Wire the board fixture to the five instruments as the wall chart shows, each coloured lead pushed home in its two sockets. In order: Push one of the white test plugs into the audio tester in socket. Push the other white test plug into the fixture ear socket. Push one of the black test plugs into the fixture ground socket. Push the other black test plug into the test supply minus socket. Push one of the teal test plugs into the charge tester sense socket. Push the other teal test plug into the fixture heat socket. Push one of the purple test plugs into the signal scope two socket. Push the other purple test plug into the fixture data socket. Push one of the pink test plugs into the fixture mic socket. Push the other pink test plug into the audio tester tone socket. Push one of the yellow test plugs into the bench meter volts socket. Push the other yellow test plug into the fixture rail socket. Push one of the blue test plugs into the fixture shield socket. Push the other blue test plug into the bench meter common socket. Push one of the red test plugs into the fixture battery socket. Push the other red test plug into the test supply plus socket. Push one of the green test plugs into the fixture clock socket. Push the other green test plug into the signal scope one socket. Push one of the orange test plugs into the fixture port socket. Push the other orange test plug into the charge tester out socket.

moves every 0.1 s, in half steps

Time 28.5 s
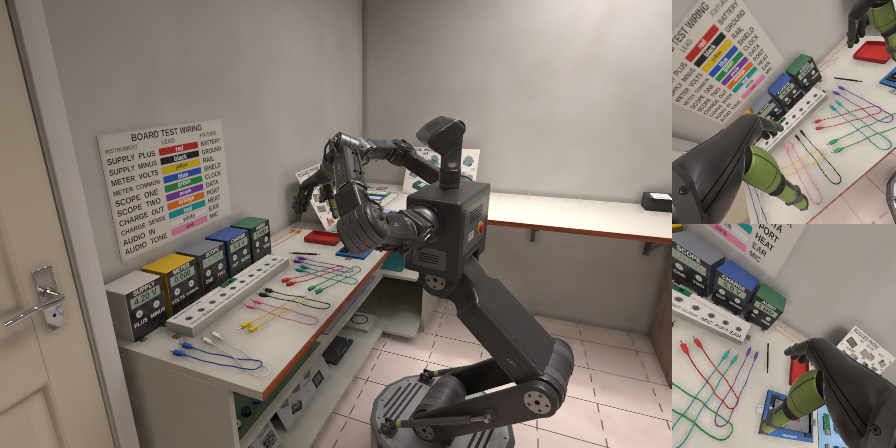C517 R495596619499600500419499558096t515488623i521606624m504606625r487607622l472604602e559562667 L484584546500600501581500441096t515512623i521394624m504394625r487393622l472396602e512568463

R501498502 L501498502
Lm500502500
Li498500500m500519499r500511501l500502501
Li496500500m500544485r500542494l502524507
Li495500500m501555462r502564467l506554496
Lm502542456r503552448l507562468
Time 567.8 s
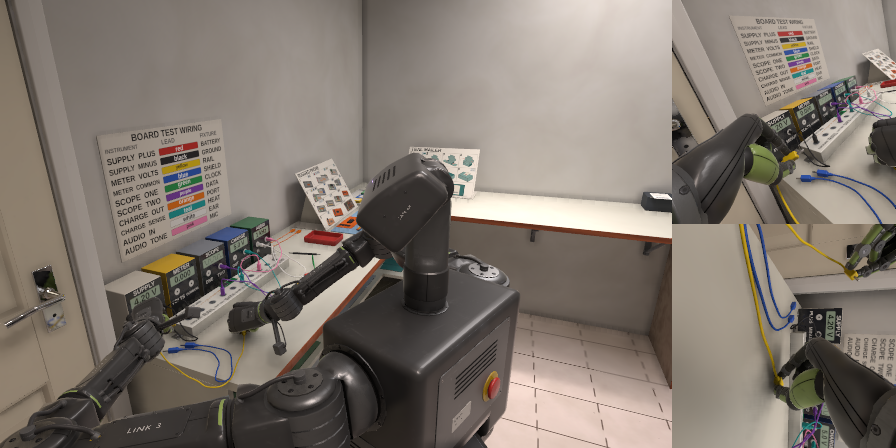C517 R430656509480568570402491480000t514535624i517556626m506544572r491540563l479539557e527588503 L397629472499577564548556433002t516465624i516442625m507455564r490457557l478458551e409600348

Rt502510497i501490497m500500497r500500497l501501497 Lt502492498i501506498
Rt502508497i501491497m500500497
Rt503508498m500500497r500500497
Rm500500497l500500498
Rt503509498m500500497r499501498
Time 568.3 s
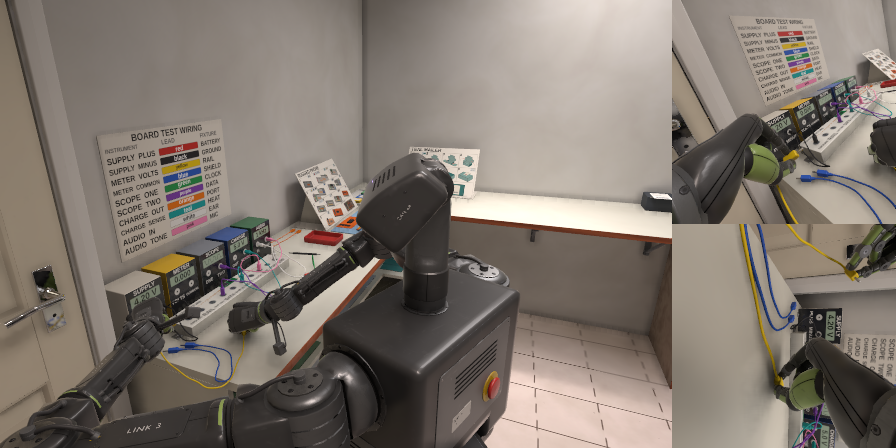C517 R430656509480568570402491480001t513534624i516556626m506544568r491540559l479540554e527588503 L397629472499577564548556433001t517465624i516442625m507455564r490457557l478458551e409600348

hold
R508492494m500501497l500501499 L512496493499498498500t500493498i501507498
R518482484 L529496482499496496500
R529464476r500501499l500501499 L551490468499492488500
R541446468 L574480458499486481500
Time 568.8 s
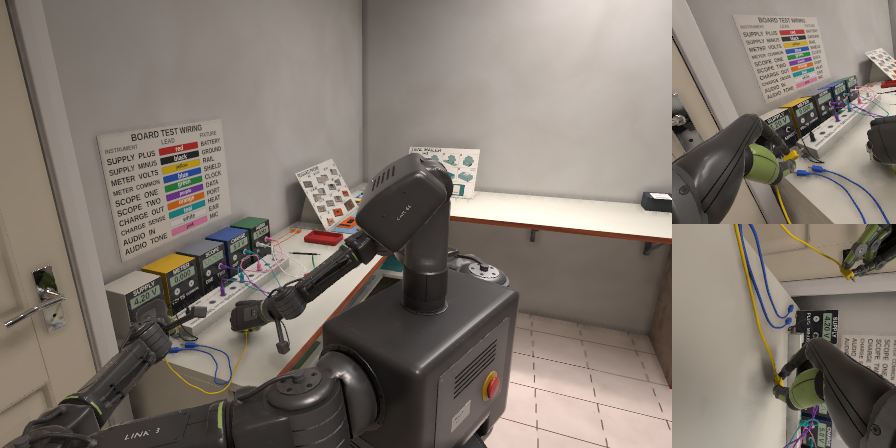C517 R434652506479568570402491480002t514534625i516556626m506545564r490541558l478541552e530585504 L402629469501577564553554434001t517465624i516442625m507455564r490457557l478458551e410601344

R548430470495506504500t501510497r500502499e535454511 L583464464498482477500i501508498
R547424480487514509500e540454510 L579452476497480475500t500491497i502510497m500500499r500500499
R545420494478520514500t501512496i502489496r500501499e548462512 L568440495495480476500t500489497i502511496
R541420505473524517500t502513496i502487496m500500499l500501499e554468513 L557432510495480476500t500487496i502513495
R538418514471526518500t502515495i502486495 L544422527495480474500t501486495i502514494e490454571
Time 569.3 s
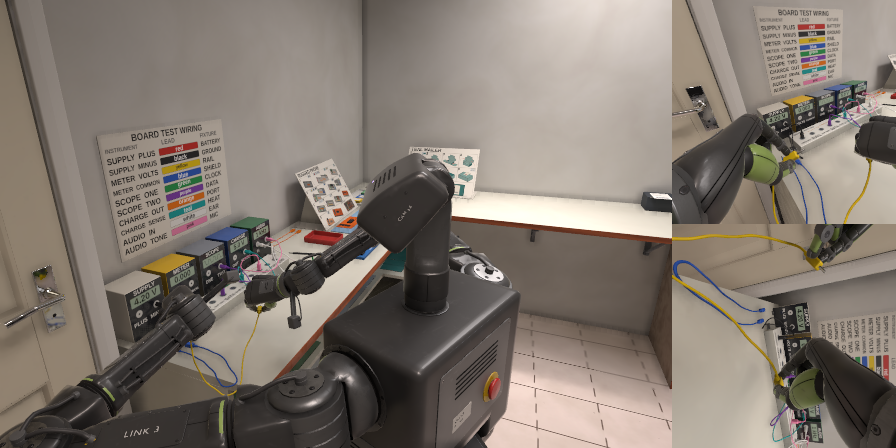C517 R445634501480575564402481492001t514534624i516556626m506545564r490542557l478541552e542575507 L420617463505578563573540444001t516465625i516443625m507455563r490457556l478458551e409597348

R534418520471524518500t502516495i503484494 L533414538495478474500t501483494i502515494
R532422524471524518500t502515495i502486494 L520414547497478475500
R528426529474524519500t502510497i502491497r500501499 L509414556498478477500t501486495i502512496
R524432529476522518500t502509497i501492497r500501500e545484504 L498418561496478478500t501488496i502510496
R521436532475520516500t502509498e541484502 L492420563496478478500t501493498i501505498
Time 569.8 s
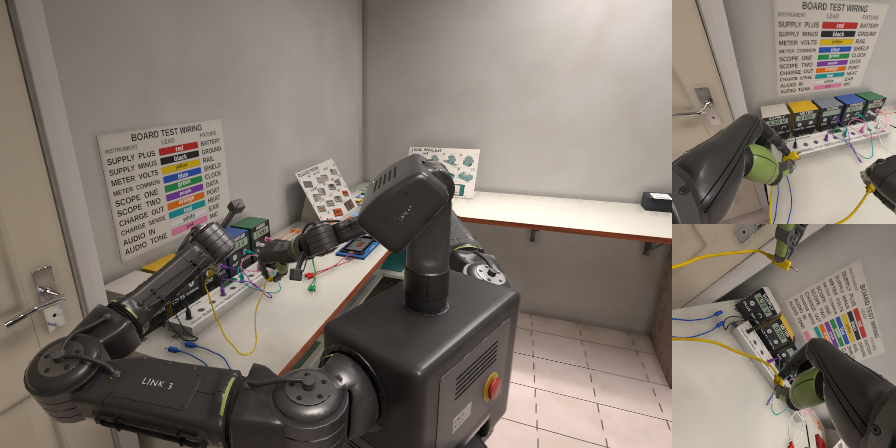C517 R453614507478586547409465521001t514534624i516556626m506545563r490543556l478542551e557570509 L425594475511578562590519461000t516464624i516443625m507455563r490457556l478458551e410584372

R516440533475518516500m500500501r500500501e537488500 L484424563499478478500i501506498
R515444531475518516500l501499501 L478428565499476478500
R514446532473520517500 L474430569499476478500i501508498
R512448533473520517500 L469432570499476478500t501491497i502509497
R509458526479516515500 L471444558499478481500t501489496i502511496
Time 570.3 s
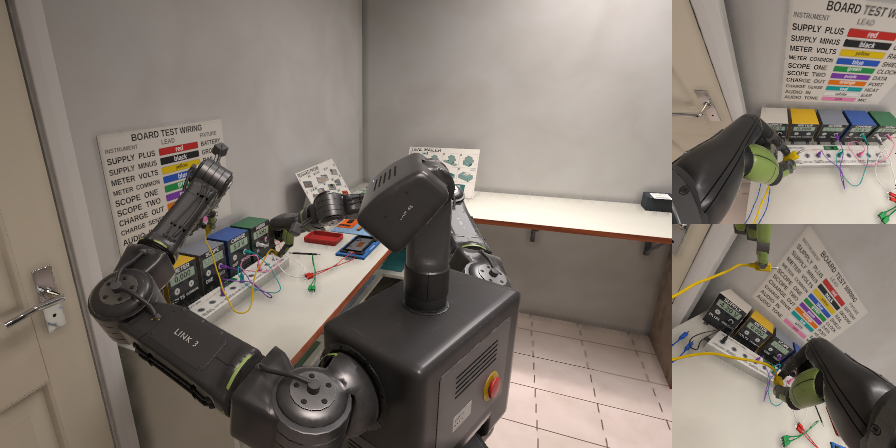C517 R457598516470591527423460549001t514534625i516557626m506545564r490543557l479541552e566568509 L419573497514577562599495484001t516465624i516442625m507455563r490457556l478458551e422570395

R506472515485510511500 L480462540501484487500t501487496i502512496
R503484508492506506500 L487478519501490494500t501485495i501513495
R500490500497504502500 Lt501487496i501512496
Lt501493498i501507498
Li501506498
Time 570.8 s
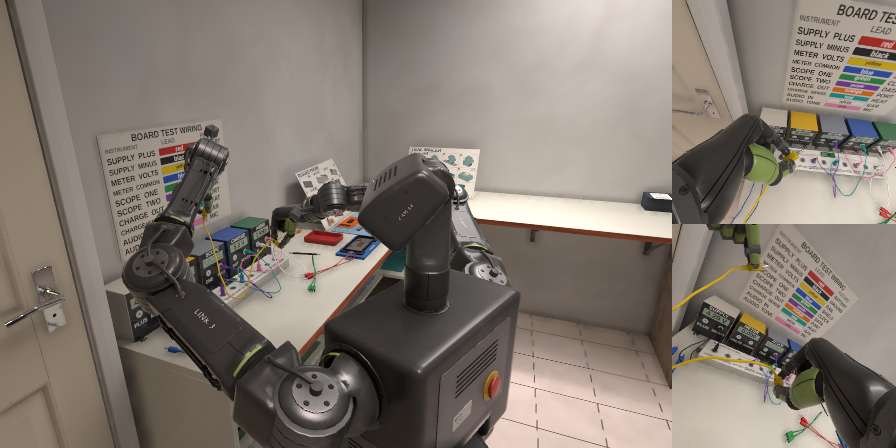C517 R458594519466591522428460557001t514534625i516557626m506545564r490543557l479541552e567568509 L416568503513577563599489492001t516464624i516443625m507455563r490457556l478458551e428566402

hold
Lt501493498m500500501
hold
R498500497
hold
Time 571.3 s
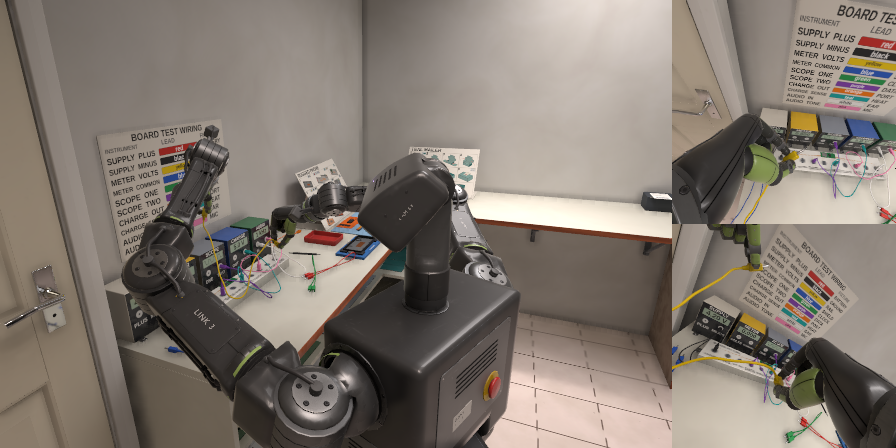C517 R458594519466591522428460556001t514534625i516557626m506545564r490543557l479541552e567568509 L416568503513577563599489492001t516465624i516442625m507455564r490457556l478458551e428566402

R499498496
hold
hold
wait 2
B504496504
B513488511
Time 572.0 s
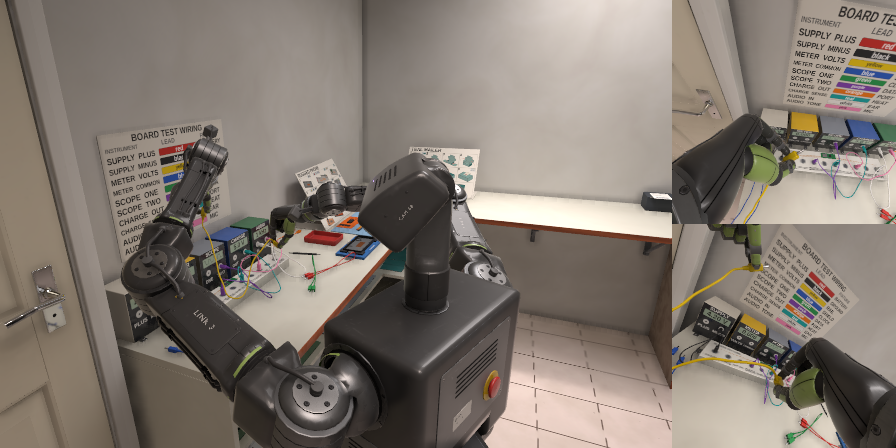C517 R457594519466591522428459556001t514534625i516557626m506545564r490543557l479541552e566568510 L415567502513576563599489493001t516465624i516442625m507455564r490457556l478458551e428566402

B523480520
L498504511499500498500 B531472528
B538466534
B544462538
B547460541
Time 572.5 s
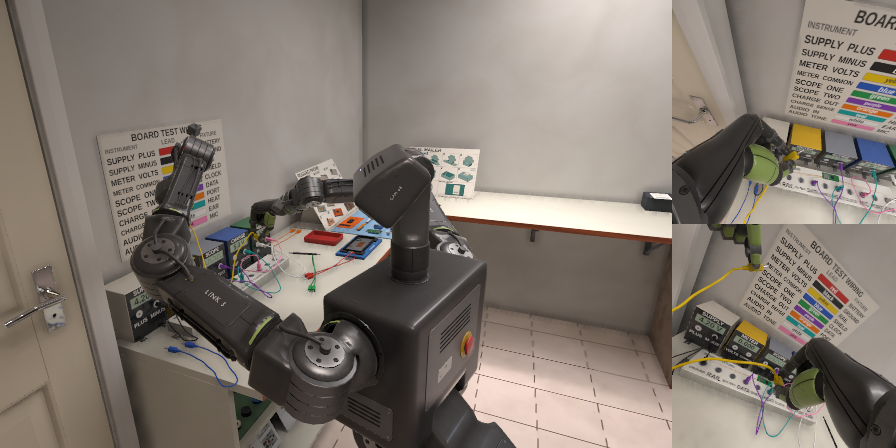C517 R439594536463591517421460547001t514534625i516557626m506545564r490543557l479541552e551569537 L400568515505577564599489505001t516465624i516442625m507455564r490457556l478458551e425566415

Rt501509497 B547460541
B545461540
B541464537
B536468532
L504494492 B529475525
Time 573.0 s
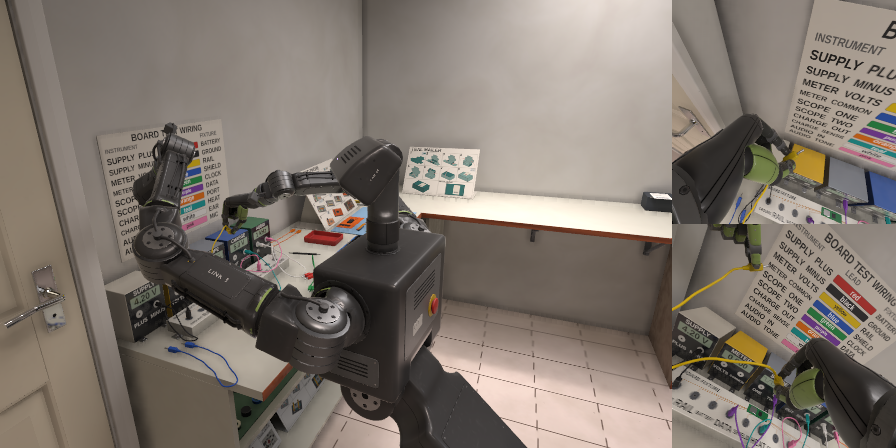C517 R416595551461591512416460535001t514534624i516557626m506545564r490543557l479541552e526568569 L380568525496577564598489519001t516465624i516442625m507455564r490457556l478458551e419566429

B520483518
B509491509
hold
hold
hold
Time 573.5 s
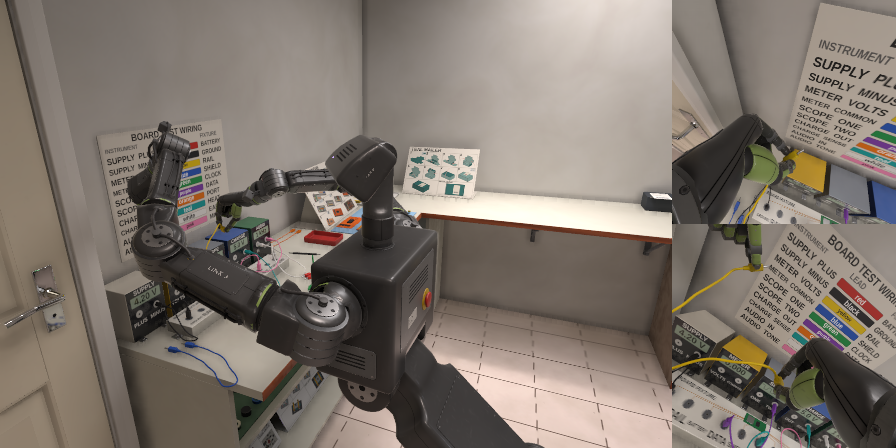C517 R413594552461591511415459533001t514534624i516557626m506545564r490543557l479541552e519568576 L377567525495576564597489521001t516465624i516442625m507455564r490457556l478458551e417566432

hold
hold
hold
hold
hold
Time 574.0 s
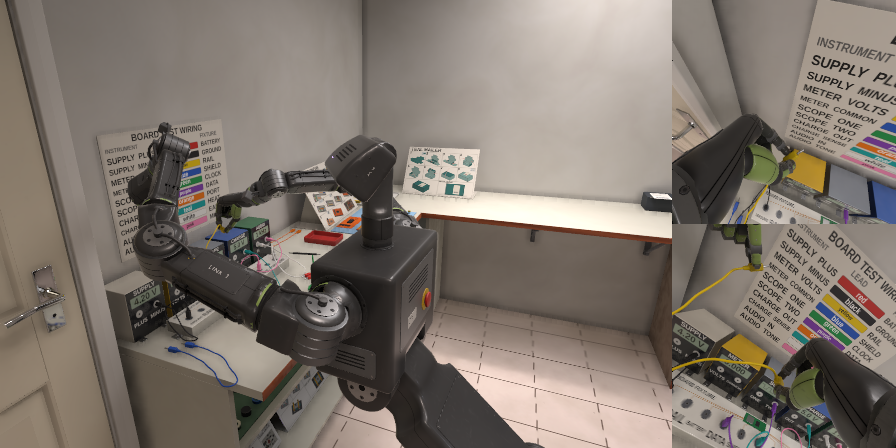C517 R412594553461591511415460533001t514534624i516557626m506545564r490543557l479541552e520568576 L377568526495577564597489521001t516465624i516442625m507455564r490457556l478458551e418566433

hold
hold
hold
hold
hold
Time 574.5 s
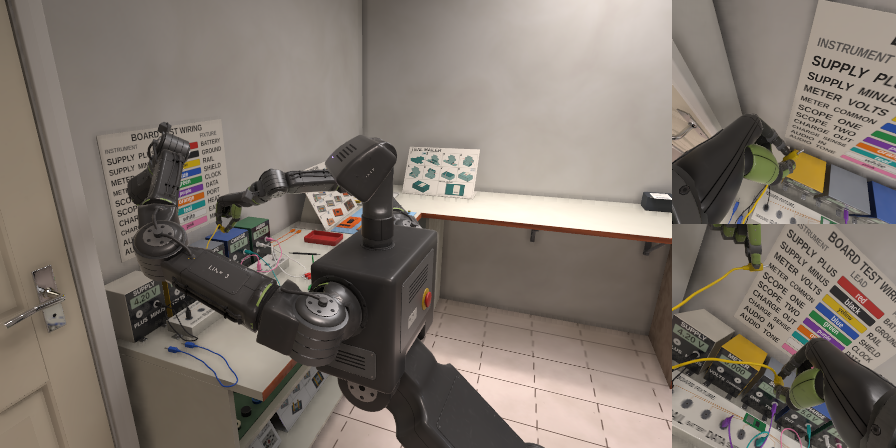C517 R412594553461591511415460533001t514534624i516557626m506545564r490543557l479541552e520568576 L377568526495577564597489521001t516465624i516442625m507455564r490457556l478458551e418566433

hold
hold
hold
R498506491494504502500 L498512491501494494500
R495518486484508505500 L498526484502488489500
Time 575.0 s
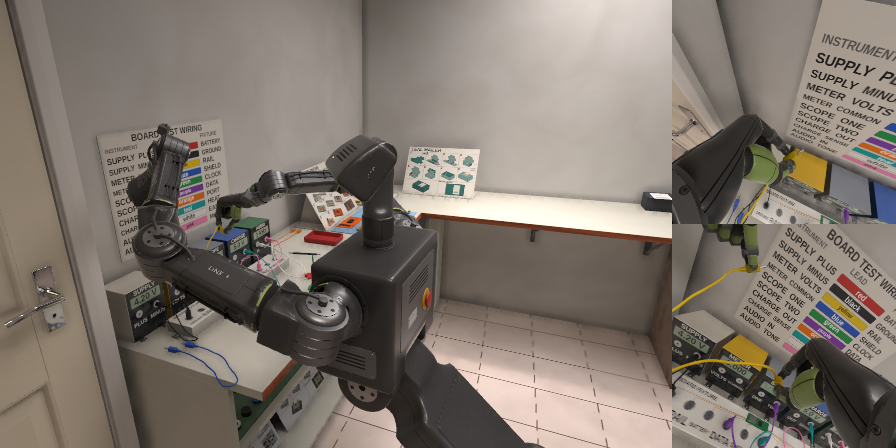C517 R412595552461591510415460535001t514534624i516557626m506545564r490543557l479541552e519569576 L377569525495577564596487523001t516465624i516442625m507455564r490457556l478458551e418566433

R491532477475514506500 L495546476505480484500
R489542471468518506500 L495562469505474479500
R485550466466520508500 L491572464505472476500
R485552466466520508500 L493574463505472476500i501508498
R486556468466518508500e476534498 L492578462505470476500i501507498e485540476
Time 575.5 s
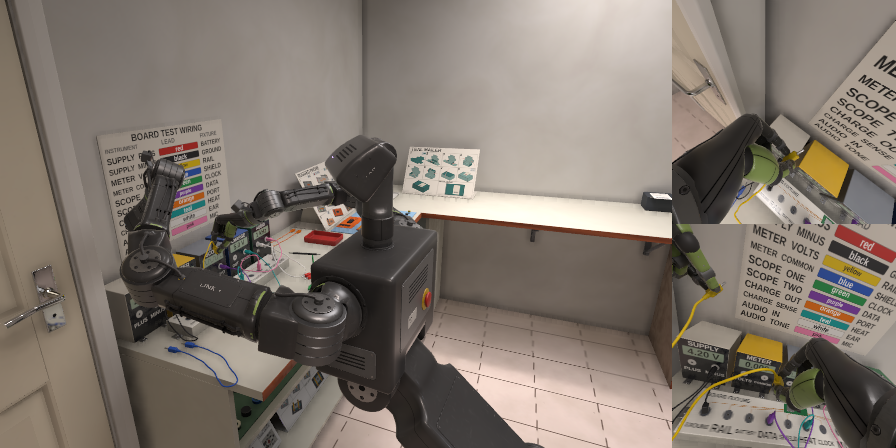C517 R408609544454588488427470561001t514534624i516557626m506545564r490543557l479541552e514577576 L375588517494574567582466545001t516465624i516442625m507455564r490457556l478458551e413576428

R489558468463518507500e478536497 L493582460507470475500e484542472
R489558468463520507500 L493584460507470475500
R489560471465520506500 L492584459505472476500
R491562477465518506500 L490584460505472476500
R493560480466518505500 L492582462507470475500
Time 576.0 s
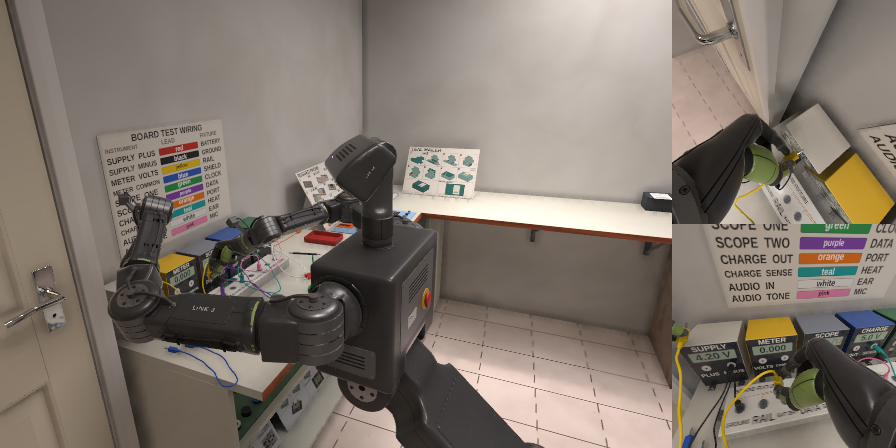C517 R404626536444577468441490580001t513534624i516557626m506545564r490543557l479541552e508589576 L372612506491571569557446563001t516465624i516442625m507455564r490457556l478458551e410590420

R494560482474514505500 L494582462507470475500
R497556485485508503500e491536494 L494578462508470477500e497540472
R501544492494504502500e495520496 L494558472506478481500e500532480
R502526496 L497534482503486488500e501522492
R502510499 L500516490e500510497
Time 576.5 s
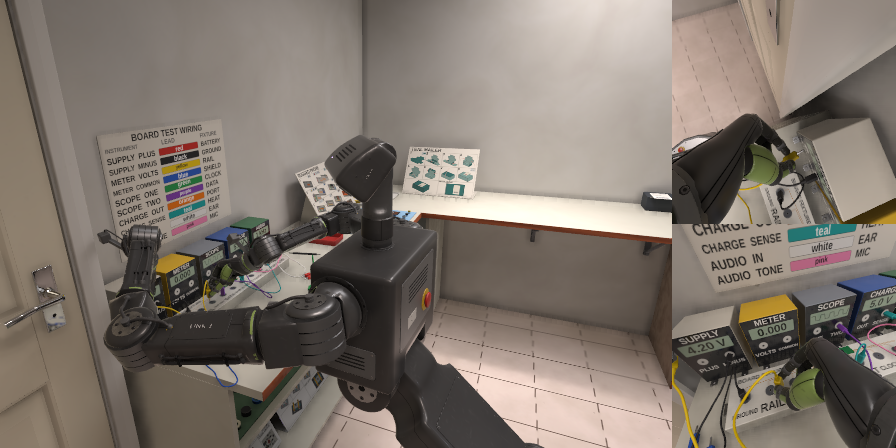C517 R403637533441572464446497584001t513534624i516557626m506545564r490543557l479541552e506598574 L370628499488569571533435569001t516465624i516442625m507455564r490457556l478458551e409600414

Le500502497
R502498499
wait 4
L503496500
R503496500
hold
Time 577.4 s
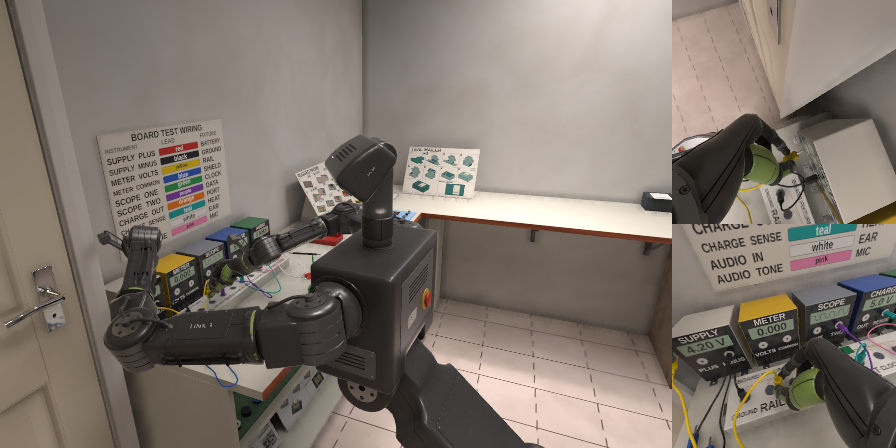C517 R403638533441572464445497584001t513534624i516557626m506545564r490543557l479541552e506598574 L370628499488570571533435569001t516465624i516442625m507455564r490457556l478458551e409600414

hold
hold
R493500498497500500500t501511497
R485504493494500499500m500500499r499500499l500501499
R478508487493500498500i502491497
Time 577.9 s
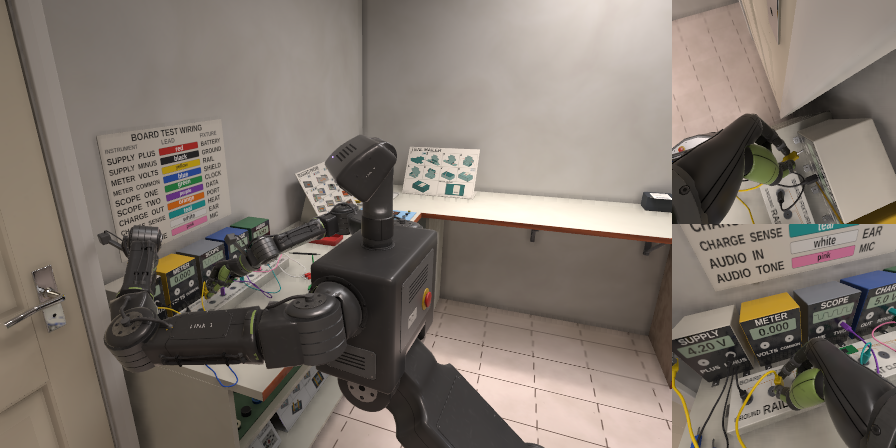C517 R401638533441572463445499584001t513535624i516557626m506545564r490543557l479541552e505598574 L370628499488570571533435569001t516465624i516442625m507455564r490457556l478458551e409600414

R474510485492500496500t502511497i502490497
R479510488493500498500
R491508494
R499504498
hold
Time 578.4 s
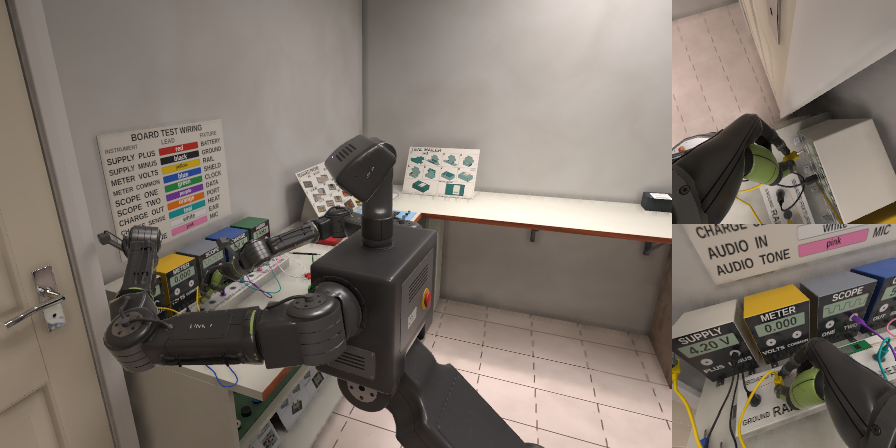C517 R397641531442571459445504584001t513535624i517557626m506545563r489543556l478542551e501600571 L370628499488570571533435569001t516465624i516442625m507455564r490457556l478458551e409600414

hold
hold
R502498499
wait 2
R502500496
R502502496t503510497
R503504498
R502506499
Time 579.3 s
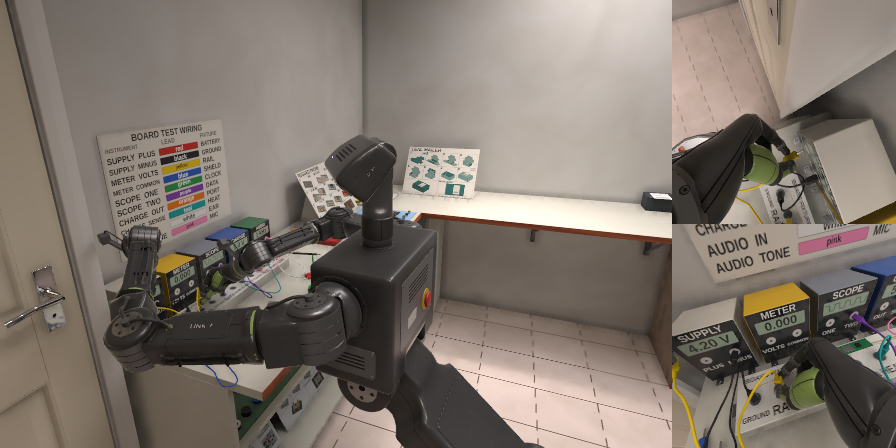C517 R397642530442571459445504584001t513535624i517557626m506545563r489543556l478542551e501601571 L370628499488570571533435569001t516465624i516442625m507455564r490457556l478458551e409600414

R502506499
R502504499
hold
hold
hold
R502502499t503515495i502485495
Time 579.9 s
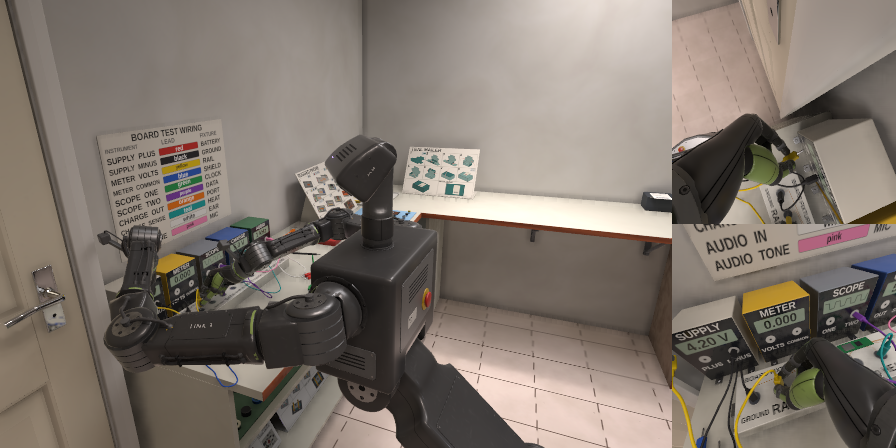C517 R397643530442571459445504584001t514535624i517557626m506545563r489543556l478542551e501602571 L370628499488570571533435569001t516465624i516442625m507455564r490457556l478458551e409600414

R500506497t504519493i503481493
R501506494t504521492i503479491
R502506496t504524490i503476489
R502506499t504527488i502472486
R503506500t505531485i504469483
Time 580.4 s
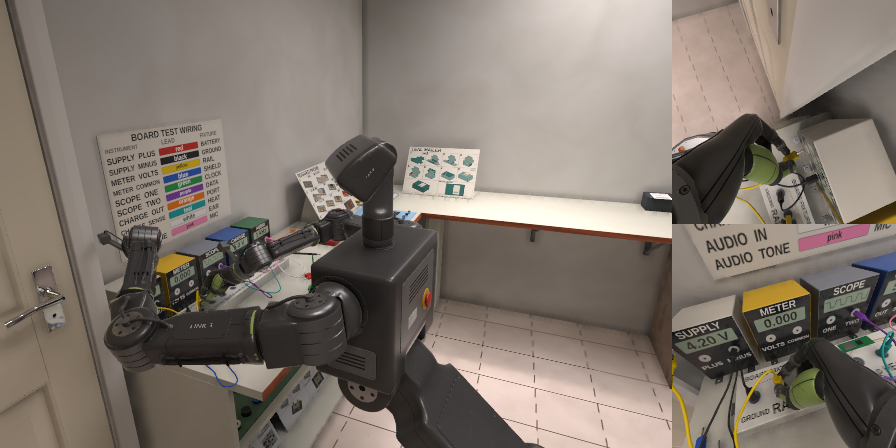C517 R397644530442571459445503584000t514536624i517556626m506545563r489543556l478542551e501602571 L370628499488570571533435569001t516465624i516442625m507455564r490457556l478458551e409600414

R504508502t506534483i506466481
Rt507537480i507463478
R503506498t508537480
R502508496
R502508496
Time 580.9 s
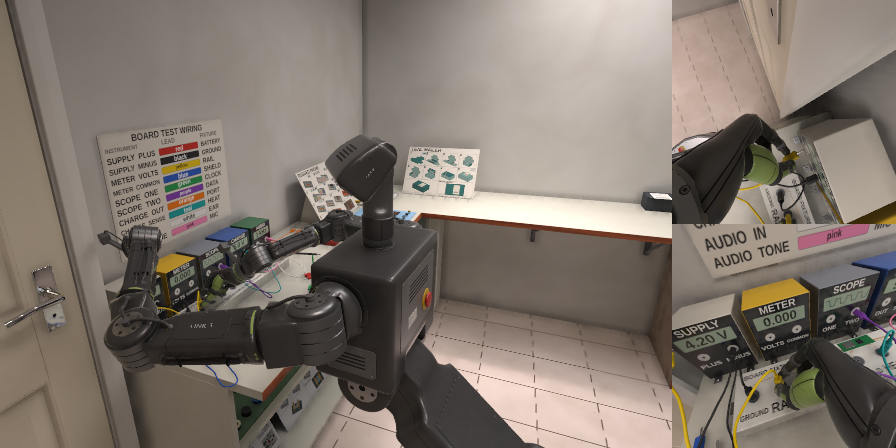C517 R397644530442571459445503584000t513537624i517556626m506545563r489543556l478542551e501603571 L370628499488570571533435569001t516465624i516442625m507455564r490457556l478458551e409600414

R502510496499500498500
hold
R503510498
hold
R503510498
hold
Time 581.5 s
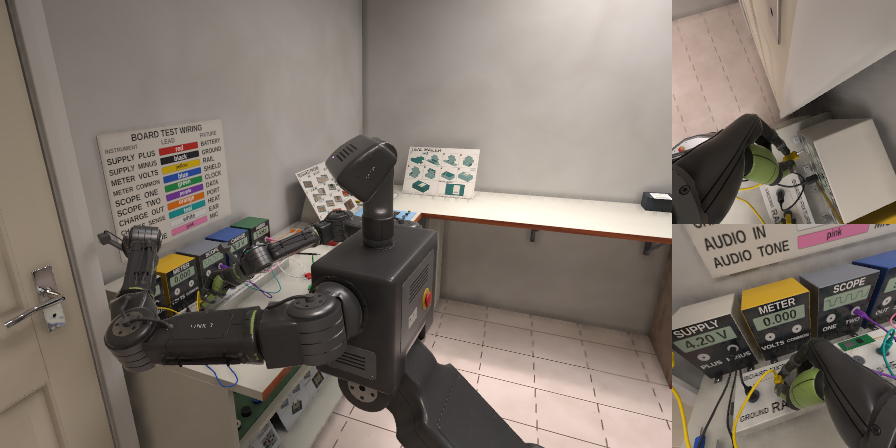C517 R397645530442570459445503584000t513537624i517556626m506545563r489543556l478542551e501603571 L370628499488570571533435569001t516465624i516442625m507455564r490457556l478458551e409600414

hold
R504512495
R504516495
R504518495
R502518496 L500498500
R502518496
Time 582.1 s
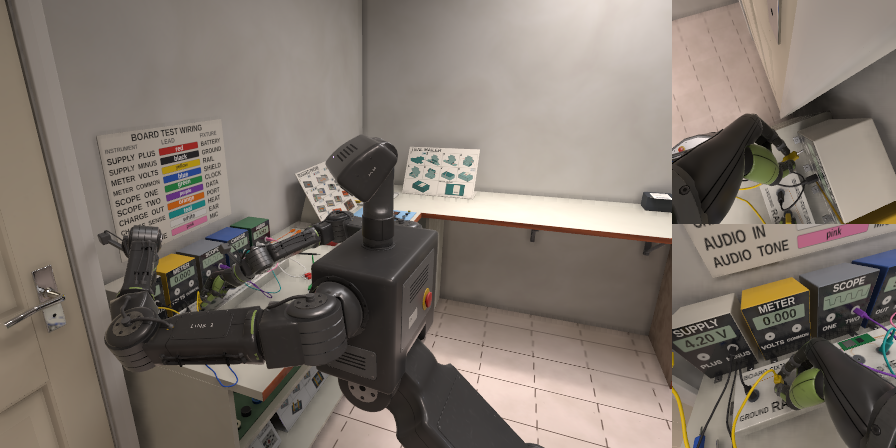C517 R397645530441570459445503584000t514537624i517556626m506545563r489543556l478542551e501604571 L370628499488570571533435569001t516465624i516442625m507455564r490457556l478458551e409600414

R503520498
hold
R505518496
hold
R505512494
hold
R504512495
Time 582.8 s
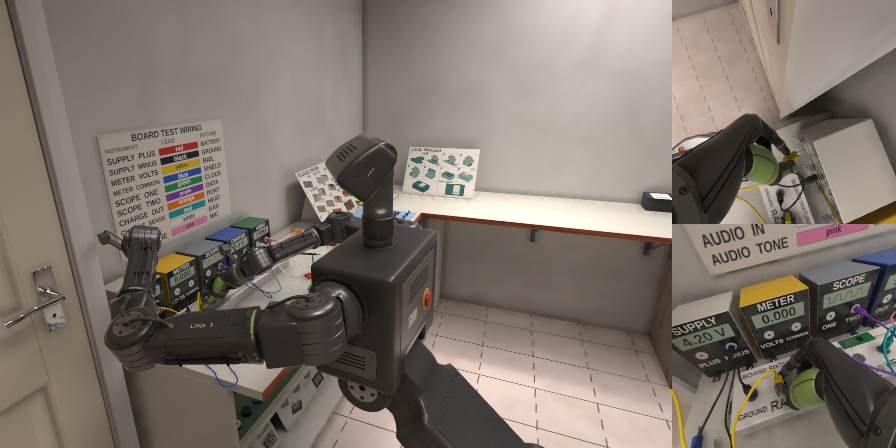C517 R397646530442570459446503584000t514537623i517557626m506545563r489543556l478542551e501604571 L370628499488570571533435569001t516465624i516442625m507455564r490457556l478458551e409600414

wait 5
R502508496t504519492i503479491
R502504499t500501500i500499500
R502502499t500498500i500502500
R502500499t500496500i500504500
Rt500491500i499509499m500500502r500499502l500499501
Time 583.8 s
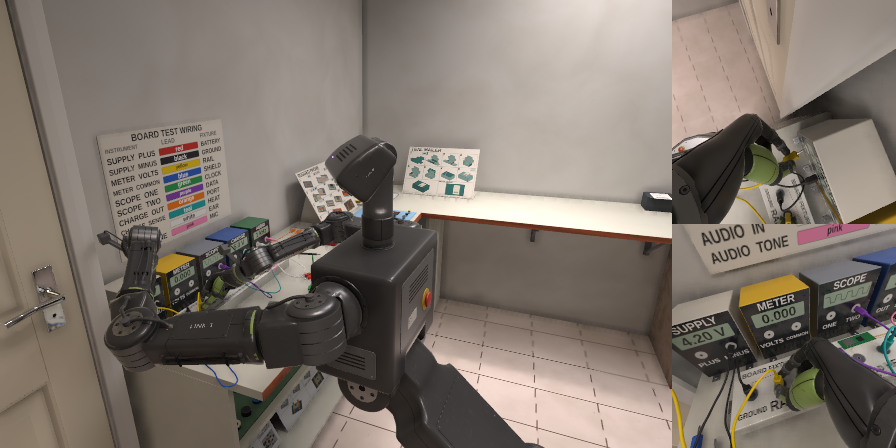C517 R397646530442571459445504584003t514534624i517560626m506545563r489543556l478542551e501604571 L370628499488570571533435569001t516465624i516442625m507455564r490457556l478458551e409600414

Rt501490500i499509498m500501504r500500504l501498505
Rt501495500i499506499m500500505r500498506l500499503
Ri499501500m500498508r500499503l501498505
Rm500497505r500500502l500499504
Rm500499504r500500502
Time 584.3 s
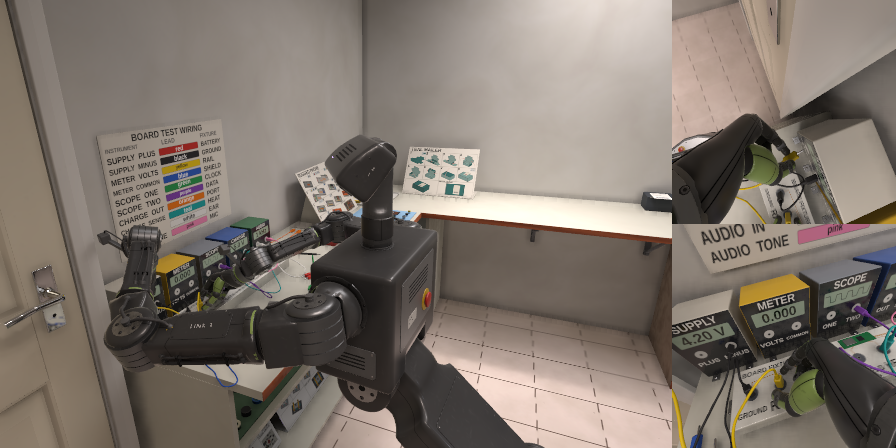C517 R397646530443571459445504584013t514527624i515567626m507543571r490541562l478539557e501604571 L370628499488570571533435569001t516465624i516442625m507455564r490457556l478458551e409600414

R503494500m500500502 L503498500
R508478507i500499500r500500502l501500501e508484507 L508496511
R513460515501500502500m500500502r500500502l501500501e514470512 L515492527
R517442527504500505500 L523488545
R516432538503498510500 L531486559
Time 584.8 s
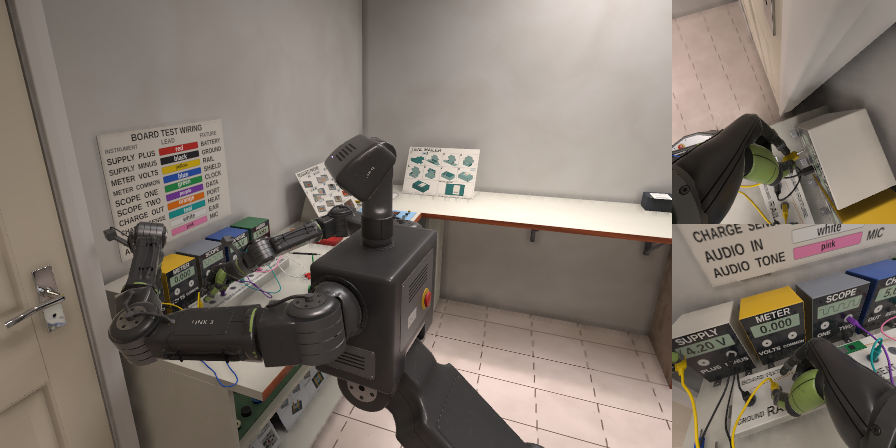C517 R399639534441570460446502584012t515527624i515566626m507543574r490541565l479539559e505599573 L372627505488570571533435569001t516465624i516442625m507455564r490457556l478458551e410599419

R509434543503494520500r500499501 L531488562
R502444543502490530500 L528492559
R495454544503490538500 L527498554
R493458545502490540500 L525502551
R490460544501488539500 L521508546
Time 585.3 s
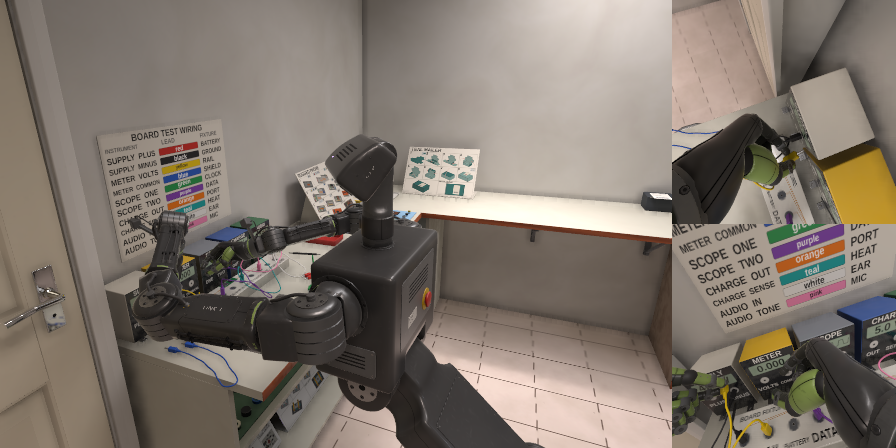C517 R399623546427553457441483579012t515527624i515566626m507543574r490540566l479539559e517602578 L380626521488570571533436569001t516465624i516442625m507455564r490457556l478458551e414597434

R488464541501488539500 L520512540
R489474533501488539500 L515522534
R493484525502490536500 L511528525
R497492512502494523500e505550486 L506530515e504508512
L502528506503500500500
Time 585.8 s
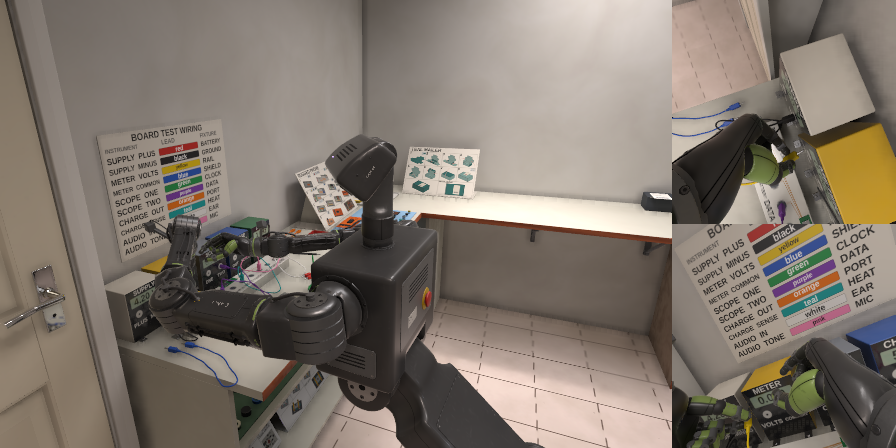C517 R396617554419530450441463572012t515527624i515566626m507543574r490540566l479539559e523616577 L384633530488570571533436569001t516465624i516442625m507455564r490457556l478458551e417599441

L500516500
hold
hold
hold
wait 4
R499496496 L501498494
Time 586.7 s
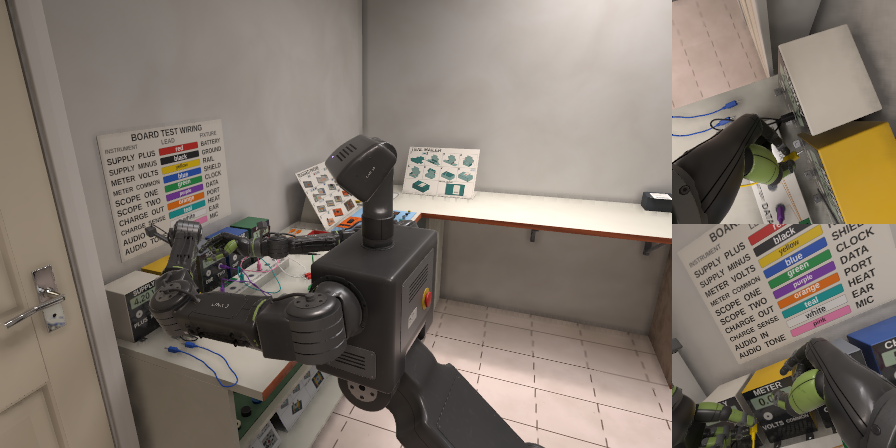C517 R396617554419529450442463572012t515527624i515566626m507543574r490540566l479539559e523616577 L384635531488569571533435568001t516465624i516442625m507455564r490457556l478458551e417600441

hold
hold
hold
R505498496 L503498498
R508498494 L506498495 B503500500
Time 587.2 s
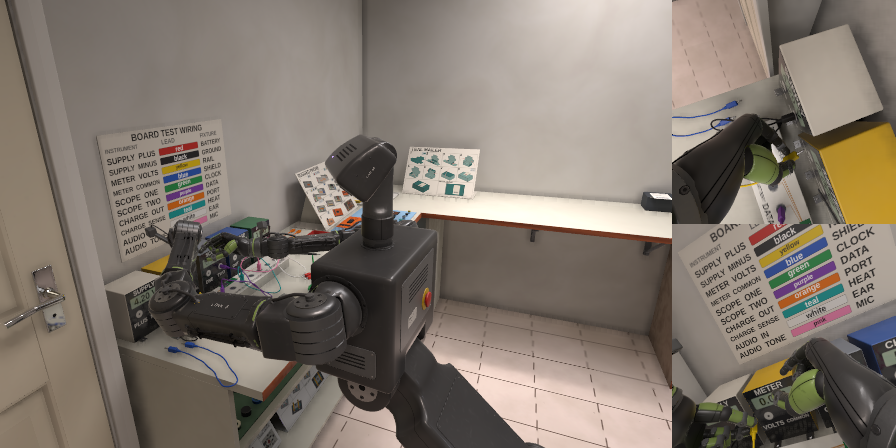C517 R396617554419529450442463572012t515527624i515566626m507543574r490540566l479539559e523616577 L384635530488569571533435568001t516465624i516442625m507455564r490457556l478458551e417601441

R511498492 L511496492 B506500500
R513498491 L513498491 B508501500
R517498490 L517500490499500498500 B510501500
R523496488 L523498488 B512501500
R528498487 L528496487 B513501500
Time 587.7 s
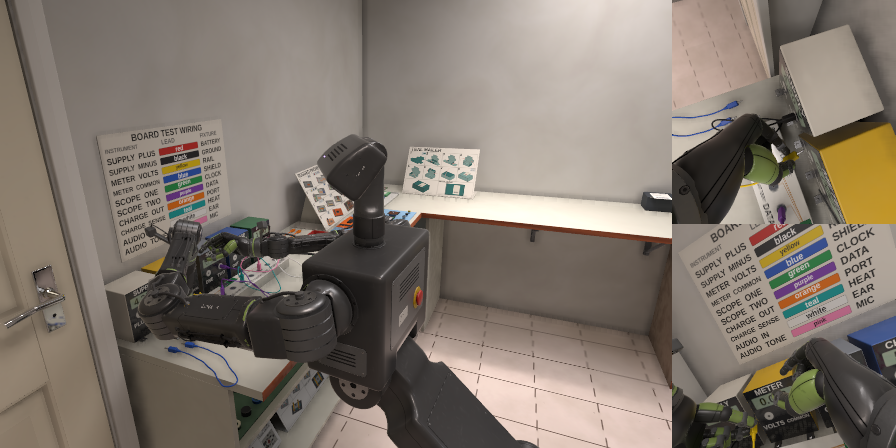C517 R396616554419529450442463572012t515527624i515566626m507543574r490540566l479539559e522616579 L384635530488569571533435569001t516465624i516442625m507455564r490457556l478458551e412602440

R529498486 L528498484 B514501500
R528496484 L528498484 B515501500
R527498483 L528498484 B515501500
R527498485 L527498485 B514500500
R525496487 L525498487 B513500500
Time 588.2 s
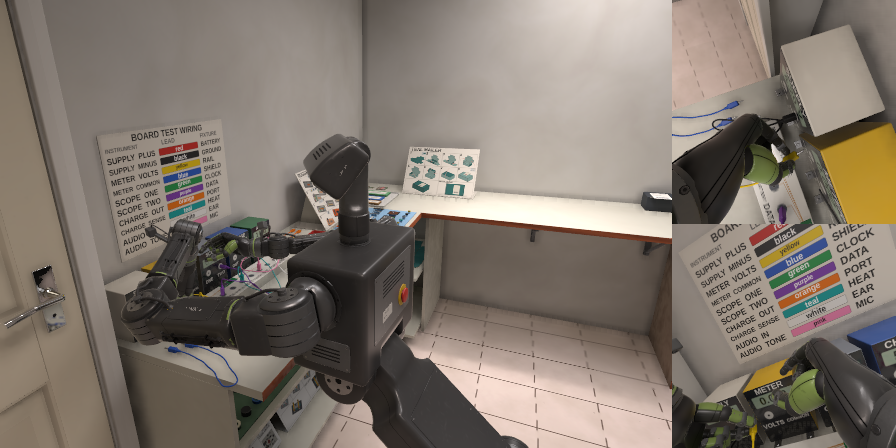C517 R396617554419529450442463572012t515527624i515566626m507543574r490540566l479539559e521617583 L384635530488569571533435568001t516465624i516442625m507455564r490457556l478458551e403604440

R522498489 L522498489 B511501500
R517498490 L517498490 B509501500
R515496489500500500500 L513498491 B507500500
R510496493 L510496493 B504500500
R505498496
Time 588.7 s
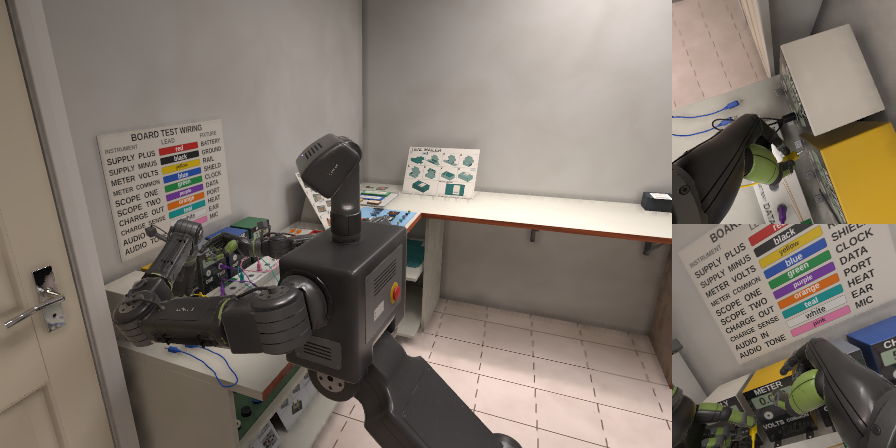C517 R396617554419529450442463573012t515527624i515566626m507543574r490540566l479539559e520617585 L384635530488569571533435568001t516465624i516442625m507455564r490457556l478458551e399606440

hold
hold
hold
hold
hold
hold
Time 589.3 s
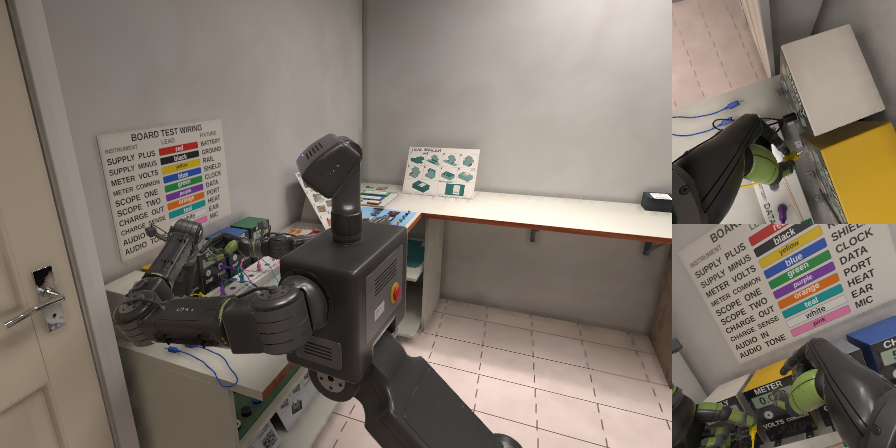C517 R396617554419529450442463572012t515527624i515566626m507543574r490540566l479539559e520617585 L384635530488569571533435568001t516465624i516442625m507455564r490457556l478458551e399606440

hold
L502498496499502496500t500493498i501509497
L503498498498506491500t500492498m500500499
L502500499501510487500
L501502502500512483500
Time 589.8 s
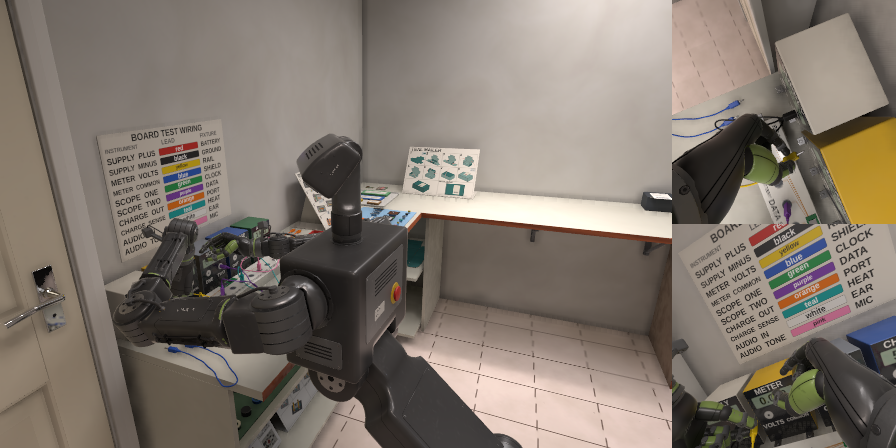C517 R397617554419529450442463572012t515527624i515566626m507543574r490540566l479539559e520617585 L385635530496570571532433568001t515465625i516443625m507455563r490457556l478458551e399606440

L500506503499512481500
L499506506499514481500
L498508507500514483500
L496508508500514483500t501489497
L494508509499512481500
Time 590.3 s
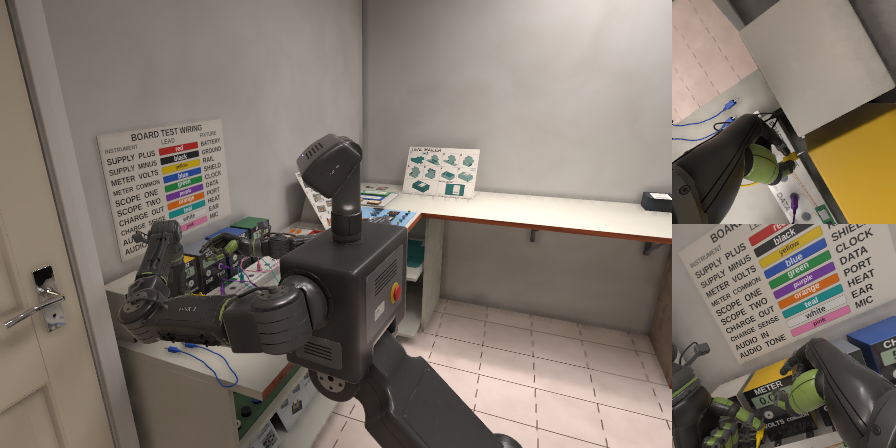C517 R397617554419529450442463572012t515527624i515566626m507543574r490540566l479539559e520617585 L385638532519570569527429565001t515465625i516443625m507455563r490457556l478458551e400606443

L493506508500512483500
L495504506499508488500
L495500504501504494500
L496498501
hold
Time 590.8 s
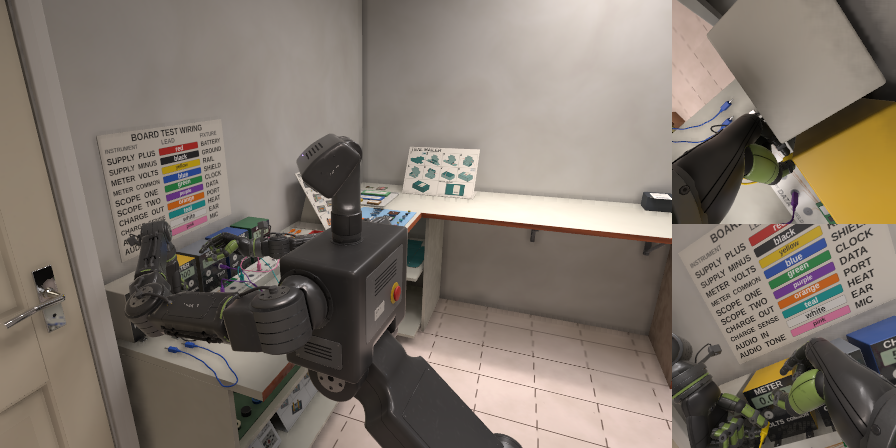C517 R397617554419529450442463572012t515527624i515566626m507543574r490540566l479539559e520617585 L383640534528569567525427564001t515465625i516443625m507455563r490457556l478458551e401605447

L500498497
hold
hold
L501502494498496501500
L500504493498492501500
L496502495
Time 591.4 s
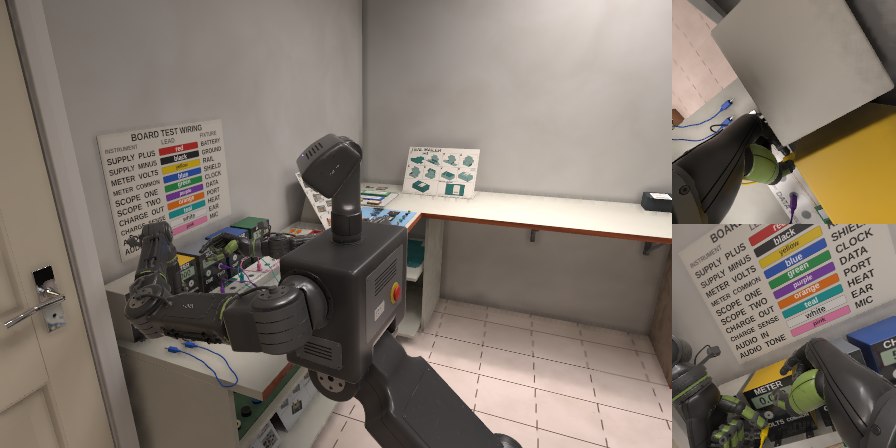C517 R397617554419529450442463572012t515527624i515566626m507543574r490540566l479539559e520617585 L383640534525569567523428565001t515465625i516443625m507455563r490457556l478458551e401605447

L496500498
L497498500
hold
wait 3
L500496497
L499496498
